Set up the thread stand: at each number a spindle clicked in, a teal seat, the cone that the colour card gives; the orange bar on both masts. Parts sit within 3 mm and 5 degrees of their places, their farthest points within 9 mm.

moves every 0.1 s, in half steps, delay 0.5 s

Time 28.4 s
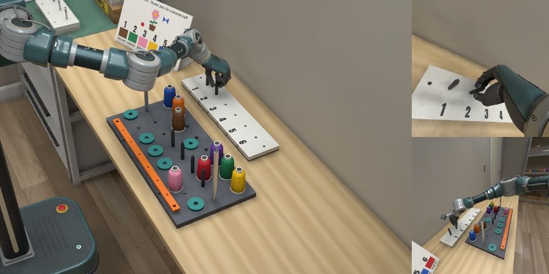C542 R516816672500600500597500524010t516534625i524560625m507560626r490541561l478540555e457747592

R496496501
R496492501l501499501
R498482501
R500466500e506480498
R505456503l500500501
R512454505
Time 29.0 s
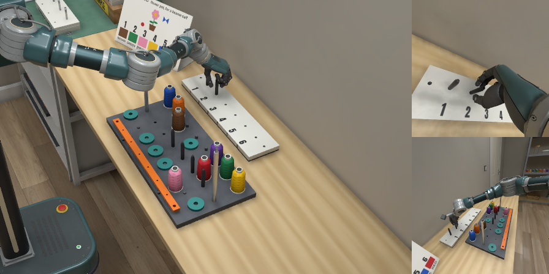C542 R516816672500600500597500524021t515529625i524564625m507565626r490541565l478540558e457747592

R516464506
R519480507
R512498507
R506510505
R498520501
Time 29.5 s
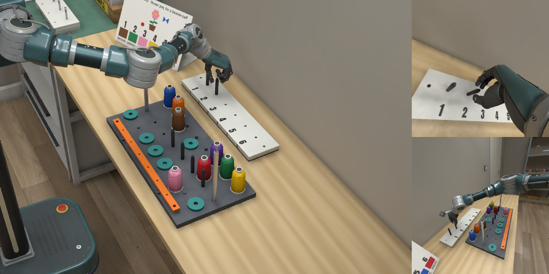C542 R517810672500600500597500524021t515529625i524564625m507565626r490541566l479539559e458743591

R493526498
R491532498499500498500
R493542498t499499500
R495546497t500496501
R499546496
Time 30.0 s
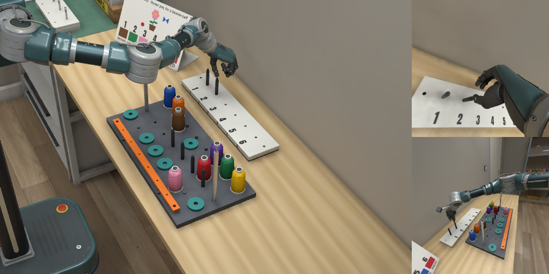C542 R521806673500600500597500524021t515529625i524564625m507565626r490541566l479539560e458742594

R498546494
Rt503498502
Rt504497502
hold
Rt504496502
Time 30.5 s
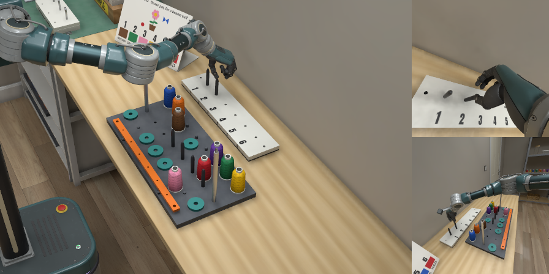C542 R520808674501600501597499524019t513530623i524564625m507565626r490541566l479539560e458744595

Rt504496502
Rt505496502
R499534496
R499514496
R492490486t505495503e505484475
R478462467
R462446440t501497501
R446454418t497502499
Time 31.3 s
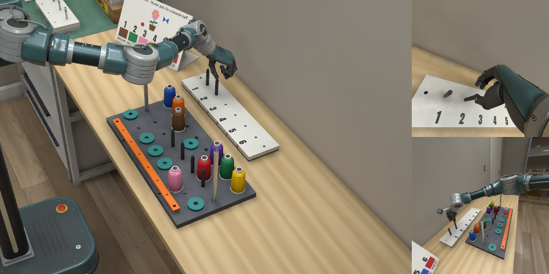C542 R520808674500600501597500524019t514530623i524564625m507565626r490541566l479539560e458744595

R441476407500500500500t496503498
R443490406
R444496408e473486402
R443500406t500501500
R443500406
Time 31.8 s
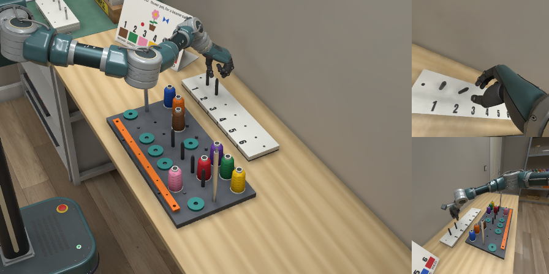C542 R515801665501600500597499524023t519526626i524564625m507565626r490541566l479539560e459739585

R443502406
R443504406
R443506406501500502500
R444510410
R447512411
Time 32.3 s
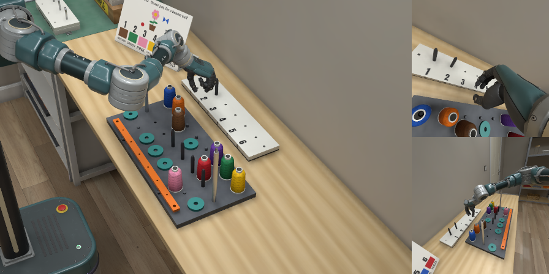C542 R501799639501600500597499524020t515529624i524564625m507565626r490541566l479539560e452736557

R453518426
R466522449
R481518472
R493510490
hold
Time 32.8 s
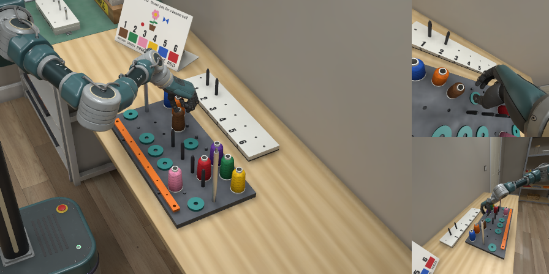C542 R486800614501600501597499524020t515530625i524564625m507565626r490541566l479539560e437733533

hold
hold
hold
R498512499
R498526499
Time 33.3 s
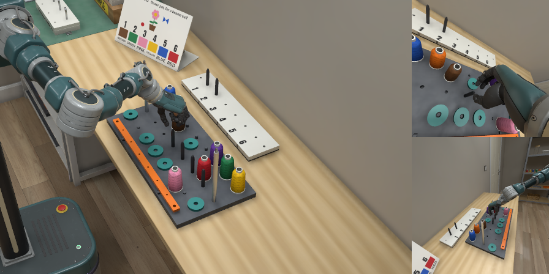C542 R480805603501600500597499524020t515530625i524564625m507565626r490541566l479539560e427730523

R498542499
R498550501
R496546501e511508509
R496534501500500500500
R496516501
R496506501
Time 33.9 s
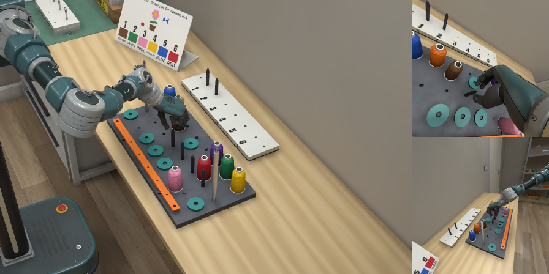C542 R480808603500600500597500524020t515530625i524564625m507565626r490541566l479539560e427731524

hold
hold
R498498501
hold
hold
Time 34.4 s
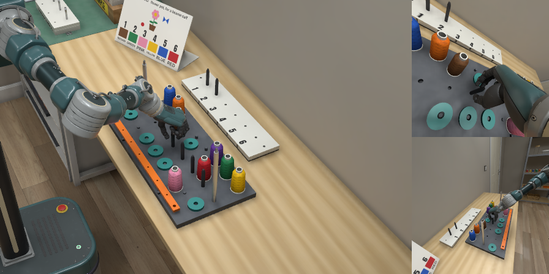C542 R480818603500600500597500524020t515530625i524564625m507565626r490541566l479539560e430733526

Rt500505500i500495500m500494500
hold
Rt500505500i500495500m500494500
Rt500505500i499494500m500494500
Rt500505500m500494500
Rt500503500i500494500m500496500
Rt500503499i500498500m499497499
Rt500506498i499498499m499497498r500500498l500500498
R498492501t500507498r500500497
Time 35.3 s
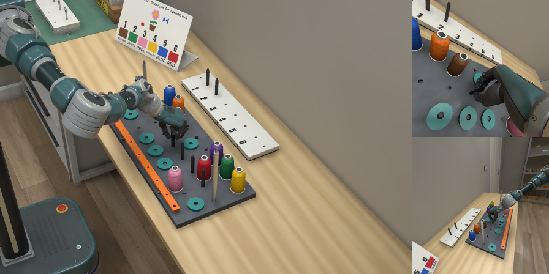C542 R480818603500600500597500524009t515535625i524559626m507558626r490541566l479539560e430733526

R498476501l501500497
R505456511t500505498i500498499r500500497
R519442530l500500498
R538444551
R555462571r500501498l500501499
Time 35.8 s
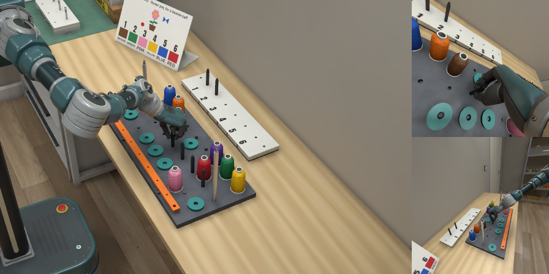C542 R480818603500600500597500524005t515536625i524556626m506555626r490541565l478540559e430733526

R565478585
R568486588e563514579
R565492587e558510583
R565494587499500498500e553510587
R565498587e549510594
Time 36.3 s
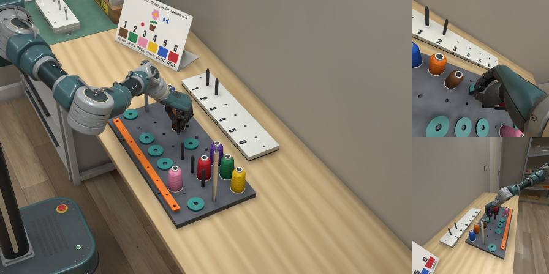C542 R487806611500600500597500524005t516536624i524556626m506556626r490540562l478540556e433732528

R567500586
R567504586
R565508585
R553512572
R538520549
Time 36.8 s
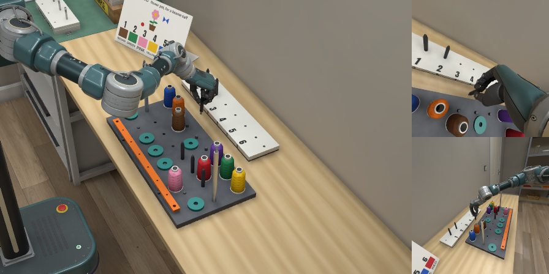C542 R505803634499600500597501524004t516536624i524556626m506556626r490541561l479540555e449736550

R521518527
hold
R498500501
hold
R496500501499500498500
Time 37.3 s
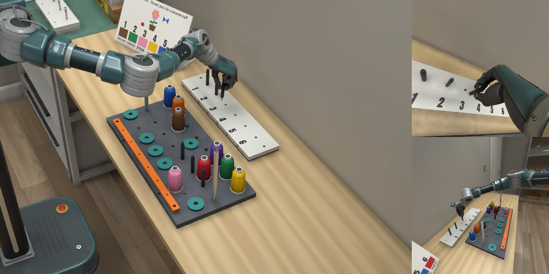C542 R522806656499600500597501524004t516536624i524556626m506556626r490541561l479540555e457740576

hold
hold
R498498501
hold
hold
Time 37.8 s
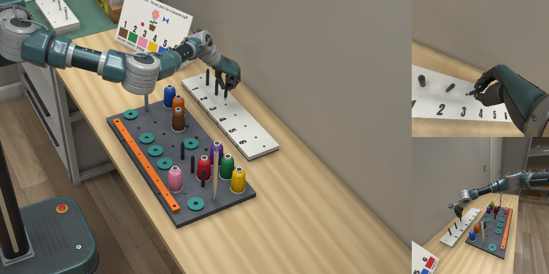C542 R524808658500600500597500524004t516536624i524556626m506556626r490541561l479540555e458742581

hold
R497512503
R497524503t499505499i499497499
R500524500
R503516497e500502508
R501512498
R498510499
R494514500
